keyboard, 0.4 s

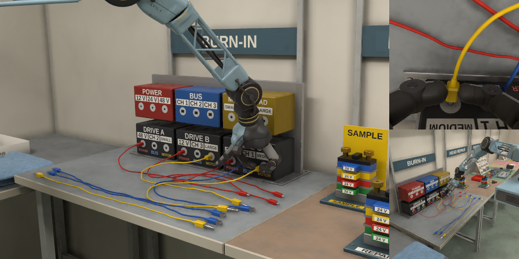R 182 432 1484, 19 92 35, -80 -7 60, 10, tips 0 -20 158, 30 124 158, 0 14 159, -30 126 156. Camera 1330, -1 20 98, 100 3 0

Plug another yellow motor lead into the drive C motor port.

> a11 f3 s13 k3 q1 j3 z9 thumb 0 0 -1 index 0 -1 1 middle 0 -1 0
